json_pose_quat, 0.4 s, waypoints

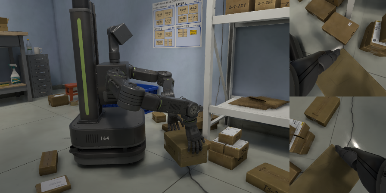R 453 -312 214, -7 72 -69, 35 -63 -69, 18, tips 51 79 71, 26 106 94, 5 112 100, -17 106 96, -38 90 82. L 419 -184 213, 31 -64 -70, 3 -73 68, 18, tips 50 -78 70, 26 -106 94, 4 -112 100, -17 -106 95, -38 -90 82. Base. Camera 209 -1317 673, 1 97 -22, 100 -2 -3
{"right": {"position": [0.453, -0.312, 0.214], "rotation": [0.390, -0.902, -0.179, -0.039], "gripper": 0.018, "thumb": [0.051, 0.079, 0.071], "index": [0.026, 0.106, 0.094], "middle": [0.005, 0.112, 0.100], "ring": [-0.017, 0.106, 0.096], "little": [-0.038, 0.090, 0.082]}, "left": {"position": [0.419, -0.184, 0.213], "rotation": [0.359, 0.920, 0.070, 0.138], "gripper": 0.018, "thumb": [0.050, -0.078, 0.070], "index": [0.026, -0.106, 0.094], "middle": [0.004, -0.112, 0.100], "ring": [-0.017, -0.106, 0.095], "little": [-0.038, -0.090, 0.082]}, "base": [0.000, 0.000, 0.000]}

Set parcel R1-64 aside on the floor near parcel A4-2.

{"right": {"position": [0.451, -0.311, 0.166], "rotation": [0.398, -0.899, -0.177, -0.039], "gripper": 0.002, "thumb": [0.052, 0.078, 0.071], "index": [0.025, 0.098, 0.098], "middle": [0.005, 0.104, 0.105], "ring": [-0.016, 0.098, 0.100], "little": [-0.036, 0.086, 0.085]}, "left": {"position": [0.420, -0.192, 0.165], "rotation": [0.371, 0.915, 0.072, 0.142], "gripper": 0.002, "index": [0.025, -0.099, 0.098], "middle": [0.005, -0.104, 0.105], "ring": [-0.016, -0.100, 0.098], "little": [-0.036, -0.085, 0.085]}}
